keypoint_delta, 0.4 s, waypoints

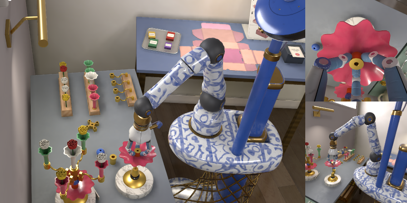R 61 1270 1075, -2 100 1, 4 1 -100, 22, tips 0 -18 147, 17 10 146, -17 10 147. Base. Camera 1489, 7 68 73, 100 -10 0

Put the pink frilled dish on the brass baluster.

R500534500500500485499500513t500510496i489494495m512491493 B500500500
